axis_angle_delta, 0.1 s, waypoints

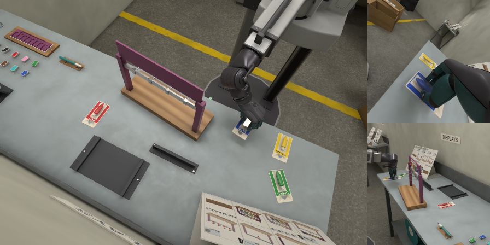R 545 57 70, 5 3 -100, -1 100 3, 21, tips 17 29 122, 21 65 123, 4 63 123, -13 61 120, -27 61 108. Base. Camera 1039 -5 820, -42 -19 -89, -49 87 5

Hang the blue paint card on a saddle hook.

position: 0.3 -1.8 2.3; rotation: 0.29 -0.88 0.36 3.7; gripper: 0.6; thumb: 0.0 1.8 -0.6; index: 0.0 -1.0 -0.3; middle: 0.1 -0.6 -0.3; ring: 0.1 -0.3 -0.1; little: 0.0 0.0 0.0
base: 0.0 0.0 0.0
